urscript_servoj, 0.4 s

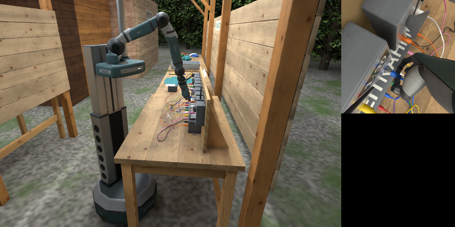R joints -46 56 109 1 118, 401 390 1005, -5 71 -70, 36 -64 -68, 1, tips 17 35 106, 23 58 108, 7 45 63. Torso joints 915. Base. Camera 1138 -913 1509, -53 75 -39, 82 58 1
servoj([-0.8078, 0.9750, 1.9009, 0.0129, 2.0642])
rq_move(252)
set_thumb([0.017, 0.035, 0.106])
set_index([0.023, 0.058, 0.108])
set_middle([0.007, 0.045, 0.063])
set_torso([0.915])
set_base([0.000, 0.000, 0.0000])

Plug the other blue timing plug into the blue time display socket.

servoj([-0.8028, 0.9846, 1.8636, 0.0326, 2.0570])
rq_move(254)
set_thumb([0.022, 0.058, 0.091])
set_index([0.024, 0.035, 0.090])
set_base([0.000, 0.000, 0.0004])
